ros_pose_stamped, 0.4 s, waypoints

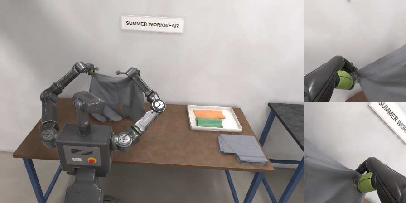R 611 -210 388, 42 0 -91, 91 -2 42, 0, tips 15 46 120, 16 61 125, 3 58 124, -13 54 121, -28 56 109. L 622 106 403, 42 -1 -91, -91 2 -42, 0, tips 20 -50 120, 22 -60 127, 4 -50 123, -12 -50 121, -27 -52 110. Base. Camera -963 -370 1154, 85 0 -52, 3 -100 5
right_pose: {position: {x: 0.6107, y: -0.2097, z: 0.3876}, orientation: {x: 0.696, y: 0.684, z: 0.153, w: 0.153}}
right_gripper: {position: 0.0000}
right_thumb: {thumb_x: 0.0146, thumb_y: 0.0461, thumb_z: 0.1205}
right_index: {index_x: 0.0162, index_y: 0.0609, index_z: 0.1249}
right_middle: {middle_x: 0.0033, middle_y: 0.0576, middle_z: 0.1240}
right_ring: {ring_x: -0.0129, ring_y: 0.0537, ring_z: 0.1215}
right_little: {little_x: -0.0280, little_y: 0.0565, little_z: 0.1094}
left_pose: {position: {x: 0.6222, y: 0.1059, z: 0.4027}, orientation: {x: -0.682, y: 0.699, z: -0.155, w: 0.149}}
left_gripper: {position: 0.0000}
left_thumb: {thumb_x: 0.0199, thumb_y: -0.0497, thumb_z: 0.1203}
left_index: {index_x: 0.0218, index_y: -0.0602, index_z: 0.1267}
left_middle: {middle_x: 0.0043, middle_y: -0.0500, middle_z: 0.1226}
left_ring: {ring_x: -0.0124, ring_y: -0.0497, ring_z: 0.1215}
left_little: {little_x: -0.0272, little_y: -0.0518, little_z: 0.1095}
base: {forward: 0.0000, left: 0.0000, turn_left: 0.000}

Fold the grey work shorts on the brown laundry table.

right_pose: {position: {x: 0.6113, y: -0.2097, z: 0.4268}, orientation: {x: 0.696, y: 0.684, z: 0.154, w: 0.154}}
right_thumb: {thumb_x: 0.0204, thumb_y: 0.0731, thumb_z: 0.1044}
right_index: {index_x: 0.0194, index_y: 0.0381, index_z: 0.1157}
right_middle: {middle_x: 0.0044, middle_y: 0.0491, middle_z: 0.1203}
right_ring: {ring_x: -0.0129, ring_y: 0.0540, ring_z: 0.1215}
right_little: {little_x: -0.0279, little_y: 0.0570, little_z: 0.1094}
left_pose: {position: {x: 0.6226, y: 0.1054, z: 0.4418}, orientation: {x: -0.682, y: 0.699, z: -0.155, w: 0.150}}
left_thumb: {thumb_x: 0.0205, thumb_y: -0.0763, thumb_z: 0.1034}
left_index: {index_x: 0.0198, index_y: -0.0326, index_z: 0.1145}
left_middle: {middle_x: 0.0047, middle_y: -0.0453, middle_z: 0.1203}
left_ring: {ring_x: -0.0124, ring_y: -0.0501, ring_z: 0.1215}
left_little: {little_x: -0.0271, little_y: -0.0518, little_z: 0.1095}
base: {forward: 0.0000, left: 0.0001, turn_left: 0.000}
